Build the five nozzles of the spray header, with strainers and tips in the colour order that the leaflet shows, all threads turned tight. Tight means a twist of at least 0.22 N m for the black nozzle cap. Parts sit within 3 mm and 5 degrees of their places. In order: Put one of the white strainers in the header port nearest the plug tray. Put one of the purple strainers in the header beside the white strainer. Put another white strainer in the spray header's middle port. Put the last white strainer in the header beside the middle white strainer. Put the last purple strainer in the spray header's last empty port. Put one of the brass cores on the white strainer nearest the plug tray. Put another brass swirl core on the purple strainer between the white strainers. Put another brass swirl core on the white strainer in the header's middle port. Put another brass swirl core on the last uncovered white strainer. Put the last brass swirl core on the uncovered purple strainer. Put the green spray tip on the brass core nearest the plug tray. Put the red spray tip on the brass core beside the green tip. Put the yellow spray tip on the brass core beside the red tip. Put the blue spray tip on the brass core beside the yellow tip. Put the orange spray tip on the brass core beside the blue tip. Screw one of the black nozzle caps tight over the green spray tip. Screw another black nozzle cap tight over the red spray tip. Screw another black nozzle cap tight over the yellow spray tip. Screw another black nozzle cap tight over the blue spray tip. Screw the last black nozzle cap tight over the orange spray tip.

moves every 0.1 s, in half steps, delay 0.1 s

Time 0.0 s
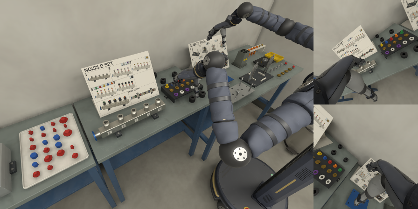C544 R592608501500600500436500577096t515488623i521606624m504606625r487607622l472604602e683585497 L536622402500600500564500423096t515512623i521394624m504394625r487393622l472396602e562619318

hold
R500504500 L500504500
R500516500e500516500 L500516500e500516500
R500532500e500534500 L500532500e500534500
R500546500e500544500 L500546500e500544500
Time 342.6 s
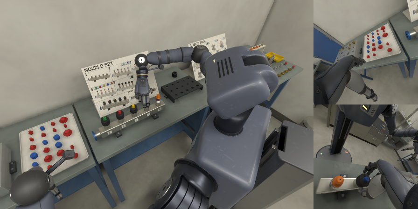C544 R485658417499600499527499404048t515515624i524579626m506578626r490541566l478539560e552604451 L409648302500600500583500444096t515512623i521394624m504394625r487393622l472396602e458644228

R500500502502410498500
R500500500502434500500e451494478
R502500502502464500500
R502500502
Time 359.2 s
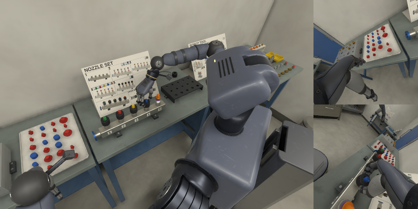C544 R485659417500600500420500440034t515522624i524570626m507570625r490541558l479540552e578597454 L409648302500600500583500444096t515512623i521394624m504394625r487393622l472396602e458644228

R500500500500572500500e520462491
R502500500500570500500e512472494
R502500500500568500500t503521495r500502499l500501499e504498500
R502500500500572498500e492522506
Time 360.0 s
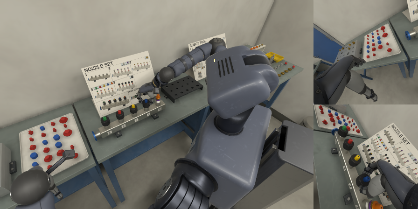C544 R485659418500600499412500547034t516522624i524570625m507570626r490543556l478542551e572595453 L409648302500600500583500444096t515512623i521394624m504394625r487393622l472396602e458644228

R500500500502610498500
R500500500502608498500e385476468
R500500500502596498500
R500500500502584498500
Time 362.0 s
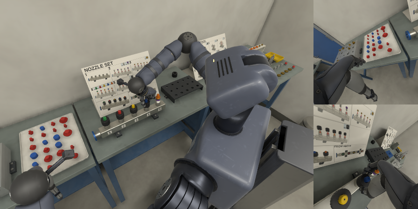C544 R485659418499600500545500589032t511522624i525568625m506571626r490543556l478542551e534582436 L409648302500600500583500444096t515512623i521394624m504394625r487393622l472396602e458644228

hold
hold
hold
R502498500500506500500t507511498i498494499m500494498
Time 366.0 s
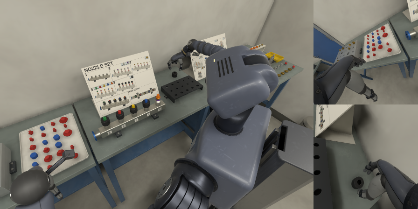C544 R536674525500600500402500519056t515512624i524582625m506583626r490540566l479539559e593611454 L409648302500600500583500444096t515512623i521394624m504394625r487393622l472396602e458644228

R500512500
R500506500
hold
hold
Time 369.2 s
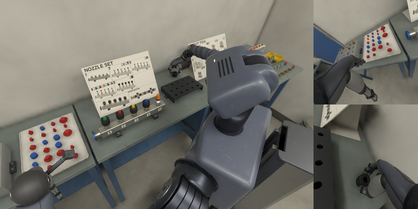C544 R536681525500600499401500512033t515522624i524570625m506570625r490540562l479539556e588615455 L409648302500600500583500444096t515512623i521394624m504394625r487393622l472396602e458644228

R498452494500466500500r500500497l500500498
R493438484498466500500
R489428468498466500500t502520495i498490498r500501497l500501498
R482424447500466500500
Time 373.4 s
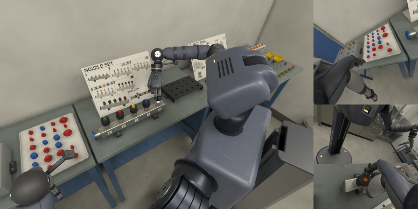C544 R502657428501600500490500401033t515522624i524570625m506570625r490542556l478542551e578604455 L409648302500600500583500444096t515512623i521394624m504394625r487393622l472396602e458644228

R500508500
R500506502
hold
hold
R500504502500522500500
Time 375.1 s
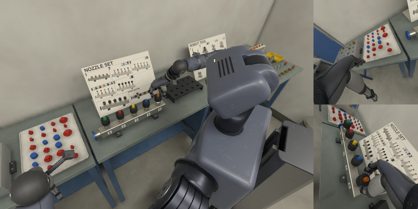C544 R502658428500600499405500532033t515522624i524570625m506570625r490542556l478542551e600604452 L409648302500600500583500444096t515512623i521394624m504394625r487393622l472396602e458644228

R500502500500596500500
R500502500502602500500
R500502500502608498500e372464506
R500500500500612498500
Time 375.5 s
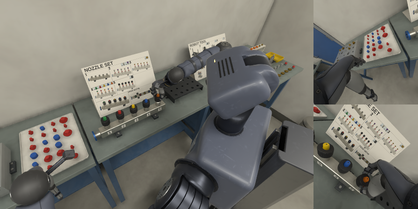C544 R502658428499600499451500587033t515522624i524570625m506570625r490542556l478542551e580599454 L409648302500600500583500444096t515512623i521394624m504394625r487393622l472396602e458644228

R500500500500612498500e373462482
R500500500500598498500e399440471
R500500500502580498500e423442468
R500500500500550498500
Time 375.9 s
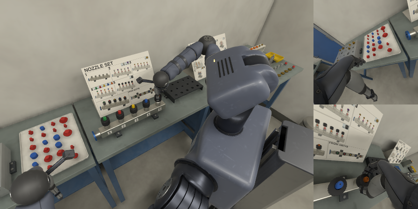C544 R502658428499600500520500598033t515522624i524570625m506570625r490542556l478542551e559589450 L409648302500600500583500444096t515512623i521394624m504394625r487393622l472396602e458644228

hold
hold
hold
Rt503517497i499491498m500492498r500501500
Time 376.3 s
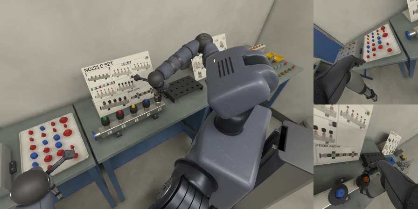C544 R502658428500600500528500596033t515522624i524570625m506570625r490542556l478542551e557588449 L409648302500600500583500444096t515512623i521394624m504394625r487393622l472396602e458644228

R500500500500498500500t501507499i500496499m500496499
Rt500499500i500501500m500501500r500499500
R500500500500496500500t500498500i500502500m500502500r500499500
R500500500500478500500t500497500i499503500m500503500
R500500500500456500500t500496500i500504500m500504500e534494507
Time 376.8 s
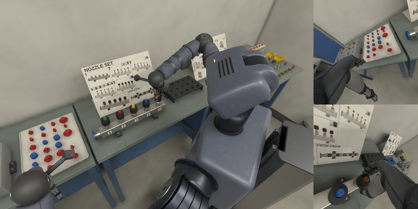C544 R502658428500600500525500597037t515520624i524572626m506572626r490542556l478542551e558588449 L409648302500600500583500444096t515512623i521394624m504394625r487393622l472396602e458644228

R502500500500428500500t500495500i500506500m500507500r500500503l500499503
R502500500500406500500t500497500i500505500m500505500r500499503
R502500500500396500500r500499507l501498506e613526516
R502500500500394500500l500499504
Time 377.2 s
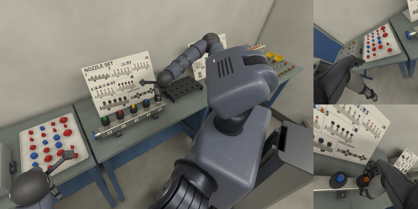C544 R502658428500600500469500595048t515516624i524578626m506578626r490541559l478541553e575591452 L409648302500600500583500444096t515512623i521394624m504394625r487393622l472396602e458644228

R502500500500396500500l500500503
R500500500500398502500r500500502l500500502e612546494
R500498500500404502500r500500502
R500498502498412502500r500500502
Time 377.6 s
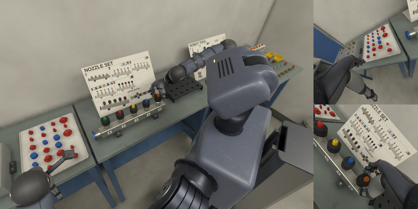C544 R502658428501600500412501548048t515515624i524578625m506578626r490541564l478540557e597599452 L409648302500600500583500444096t515512623i521394624m504394625r487393622l472396602e458644228

R500500502498416502500r500500502l501500501
R500500502498420502500
R500500502498422500500
R498500500498420500500l500499501
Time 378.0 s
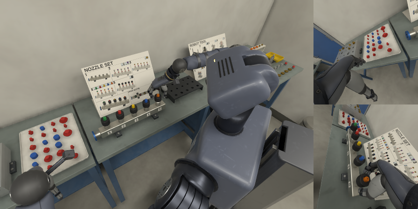C544 R502658428501600500401501489048t515515624i524578625m506578626r490541566l479540559e603603451 L409648302500600500583500444096t515512623i521394624m504394625r487393622l472396602e458644228

R498498500500418502500
R500500500500416502500
R500500500500408500500
R500500500500398500500e422490514
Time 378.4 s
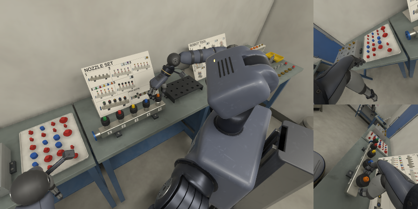C544 R502658429500600500425500434048t515515624i524578625m506578626r490540566l478539560e595603453 L409648302500600500583500444096t515512623i521394624m504394625r487393622l472396602e458644228

R498500500500394500500
R498500500500394500500e402490507
R500500498500394498500
R500500500500394498500e402490495
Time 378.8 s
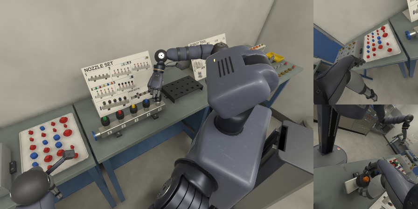C544 R502658429500600500492500400048t515515624i524578625m506578626r490540566l478539560e575601455 L409648302500600500583500444096t515512623i521394624m504394625r487393622l472396602e458644228

R500500500500394498500
R500500500502398500500e420492487
R502502500502412500500
R502500500502434498500e456488487
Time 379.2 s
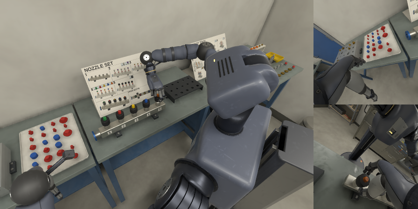C544 R502658428499600499562500421048t515515624i524578625m506578626r490540566l478539560e559600452 L409648302500600500583500444096t515512623i521394624m504394625r487393622l472396602e458644228

R502500500502464498500
R500500502502488500500
hold
hold
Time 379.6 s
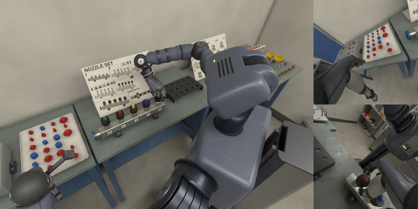C544 R502658428500600500578500438048t515515624i524578625m506578626r490540566l478539560e556599451 L409648302500600500583500444096t515512623i521394624m504394625r487393622l472396602e458644228

hold
Rt500501500i500499500m500499500
Rt500505500i500495500m500495500
R500500500500502500500
Rt500505500i500495500m500495500
R500500500500502500500t500504500i500495500m500494500
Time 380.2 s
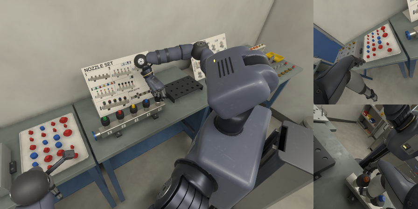C544 R502658429500600500578500437040t515519624i524574625m506574626r490540566l478539560e556599451 L409648302500600500583500444096t515512623i521394624m504394625r487393622l472396602e458644228

R502498500500502500500t500504500i500495500
R500498500500502500500t500501500i500497500m501500500
R500500500500504500500t501507498i499497499m500497498r500500499l501500499
R500500500500508500500t502515497i499494498m500493497r500500497l501500497
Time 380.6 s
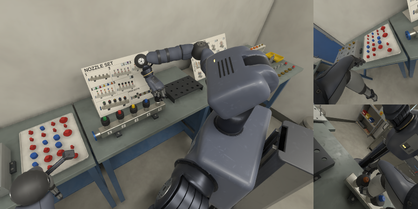C544 R502658428500600500577500436037t514520625i524571626m506573626r490540566l478539560e556599452 L409648302500600500583500444096t515512623i521394624m504394625r487393622l472396602e458644228

R500500500500524500500t502517496i499492498m500491497
R500500500500544500500t502513498i499494499m500493498r500500497
R500500500500572502500t501513497i499493499m500492498r500500497l501501497
R500500500500594502500e572500512
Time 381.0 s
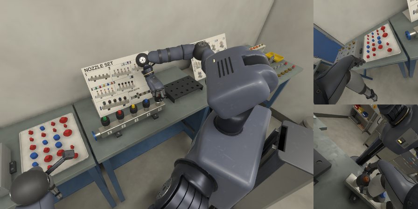C544 R502658428501600500559500419034t515522624i524571625m506572625r490540563l479539557e562601453 L409648302500600500583500444096t515512623i521394624m504394625r487393622l472396602e458644228

R502500500500604500500t501514497r500500497
R500500500500604500500t502515497i499492498r500500497l500500498
R500500502500604502500t502517496i499491498m500490497l500500498e598506501
R500500502500604502500t502519496r500501497l500500498
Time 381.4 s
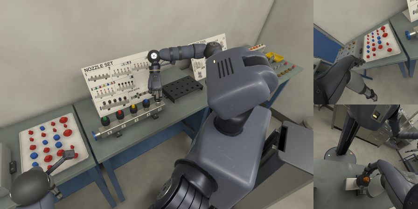C544 R502658428501600501488501401034t515522624i524570625m506571625r490540559l479540554e581601455 L409648302500600500583500444096t515512623i521394624m504394625r487393622l472396602e458644228

R500500502500606502500t502519495i498490498l500501498
R500500502500604500500
R500500500500596500500r500501499e568502486
R500500500500588502500m499489497l500501499
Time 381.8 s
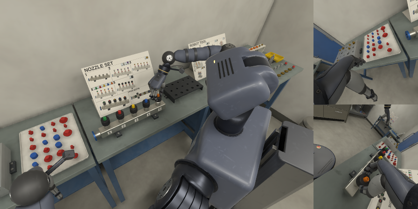C544 R502658428501600500423501436033t515523624i524571625m507571625r490541557l479541551e598603452 L409648302500600500583500444096t515512623i521394624m504394625r487393622l472396602e458644228

R500500500500584502500
R500500500500580500500m499490497r499501499
R500500502500580500500
R500500502500582500500e492502504
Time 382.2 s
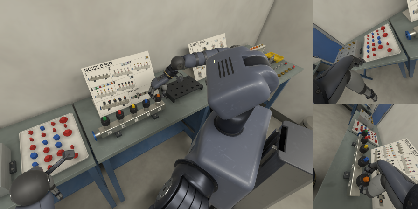C544 R502658428500600500400500491033t515523624i524570625m506571625r490542556l478542551e603603451 L409648302500600500583500444096t515512623i521394624m504394625r487393622l472396602e458644228

R500500502500586500500
R500500502500590500500
R500500500500596500500
R500500500500600500500
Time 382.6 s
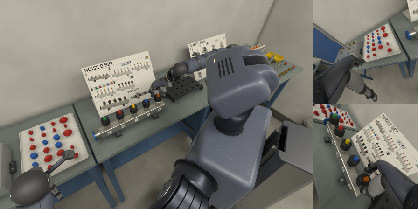C544 R502658428500600500415500552033t516523624i524571626m506571625r490542556l478542551e593600453 L409648302500600500583500444096t515512623i521394624m504394625r487393622l472396602e458644228

R500500502500604500500e382456504
R500500502500606498500
R500500502500606498500
R500500500500600498500e395476481
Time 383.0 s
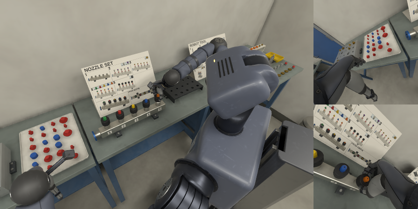C544 R502658428499600500474500597033t515522624i524570626m505571625r490542556l478542551e569594453 L409648302500600500583500444096t515512623i521394624m504394625r487393622l472396602e458644228

R500500500500584498500e419466477
R502498500500560498500e449462478
R502498500500532500500
R502498500500510500500
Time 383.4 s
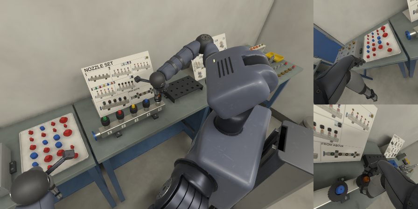C544 R502658428500600500527500596033t515522624i524570626m505571625r490542556l478542551e557588449 L409648302500600500583500444096t515512623i521394624m504394625r487393622l472396602e458644228

hold
hold
R500498500500498500500t500512498i499494499m500494499
Rt500502500i500499500m500499500
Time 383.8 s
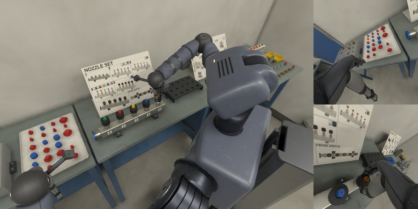C544 R502658428500600500528500596033t515522624i524570626m505571625r490542556l478542551e557588449 L409648302500600500583500444096t515512623i521394624m504394625r487393622l472396602e458644228

R502498502500498500500t500499500i500501500m500501500
R500500500500496500500t500498500i500503500m500502500
R500500500500478500500t500497500i500504500m500504500
R500500500500454500500t500495500i500507500m500506500r500499501l500499501
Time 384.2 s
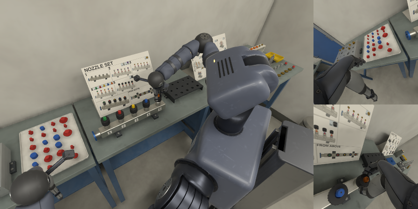C544 R502658428500600500525500597038t515520624i524572626m505573626r490542556l478542551e558588449 L409648302500600500583500444096t515512623i521394624m504394625r487393622l472396602e458644228

R502500500498428500500r500497503l501497503e564502514
R502500500498406500500t500497500r500498506l500499504
R502498500500396500500m501501500l500499503
R502500500500396500500l500500506e622536512
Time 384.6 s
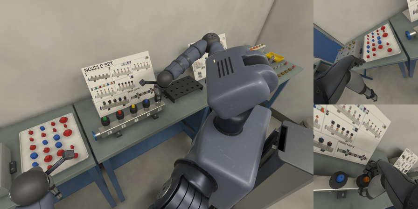C544 R502658428500600499469501595048t515515624i524578626m505578626r490540560l478540554e575591453 L409648302500600500583500444096t515512623i521394624m504394625r487393622l472396602e458644228

R502500500500396502500r500500502
R500500500500398502500r500500502
R500498500500404502500r500500502e592538489
R500498502498412502500r500500502l501500501
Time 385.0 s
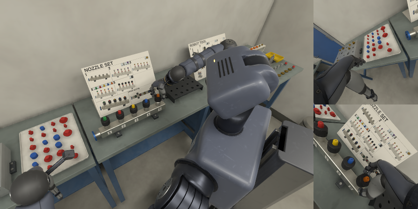C544 R502658428501600500412501548049t515515624i524579626m506578626r490540563l478539559e597599452 L409648302500600500583500444096t515512623i521394624m504394625r487393622l472396602e458644228

R500500502498416502500r500500502
R500500502498420502500r500500502
R498500502498422500500
R498500500500420500500
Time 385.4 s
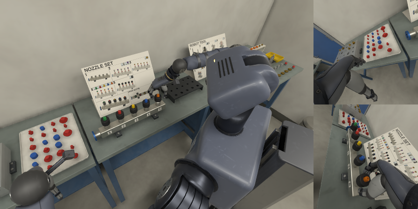C544 R502658429500600500401500489049t515515624i524579626m506578626r490540566l479539560e603603451 L409648302500600500583500444096t515512623i521394624m504394625r487393622l472396602e458644228

R498500500500418500500
R500498500500416502500
R500500500498408500500
R500500500498398500500e424492514
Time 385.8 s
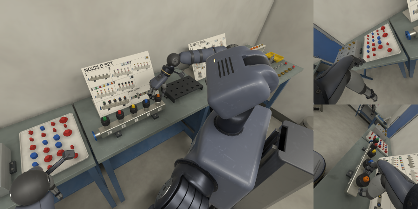C544 R502658429500600500425500434049t515515624i524579626m506578626r490540566l479539560e595603453 L409648302500600500583500444096t515512623i521394624m504394625r487393622l472396602e458644228

R498500500500394500500
R498500498500394500500e406490507
R500500498500394500500
R500500500500394500500e402490495
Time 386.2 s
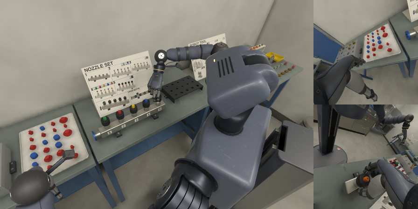C544 R502658428500600500492500400049t515515624i524579626m506578626r490540566l479539560e575601455 L409648302500600500583500444096t515512623i521394624m504394625r487393622l472396602e458644228

R502502500502394498500
R500500500502398498500e418492487
R500500500502412498500
R500500502502434500500
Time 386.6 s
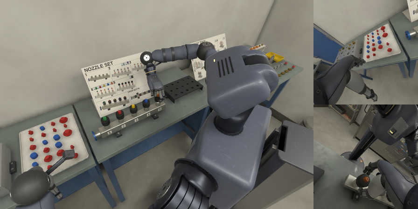C544 R502658428500600499562499421049t515515624i524579626m506578626r490540566l479539560e559600452 L409648302500600500583500444096t515512623i521394624m504394625r487393622l472396602e458644228

R502500502502464500500e476494493
hold
hold
hold
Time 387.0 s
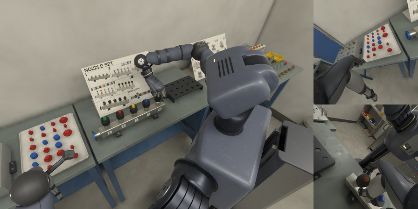C544 R502658429500600500578500437049t515515624i524579626m506578626r490540566l479539560e556599452 L409648302500600500583500444096t515512623i521394624m504394625r487393622l472396602e458644228

Rt500505500i500494500m500494500
R500500500500502500500
Rt500505500i500494500m500494500
R500500500500502500500t500504500i500494500m500494500
Rt500504500i500494500m500497500
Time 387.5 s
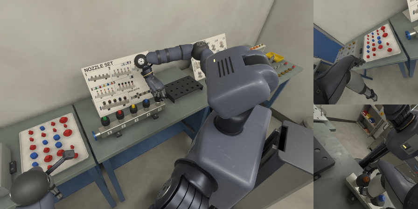C544 R502658428500600500577500437037t515520624i524572626m506572626r490540566l479539560e556599452 L409648302500600500583500444096t515512623i521394624m504394625r487393622l472396602e458644228

R500500500500502500500t500501500i500498499m500499499
R500500500500504500500t500507499i499496499m500495498r500500499l500500499
R500500502500508500500t501514497i499493498m500492497r500500497l500500497
R500500500500524500500t501514497l501500497
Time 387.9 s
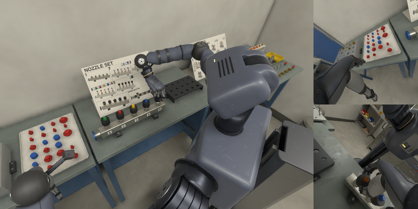C544 R502658428500600500575500434035t515521624i524570625m507571626r490540565l479539559e556600452 L409648302500600500583500444096t515512623i521394624m504394625r487393622l472396602e458644228

R500500500500544500500t502514497i499491498m499491497r500500497
R500500500500572500500r500500497l501501497e550500510
R500500500500594500500
R500500500500604502500r500500497
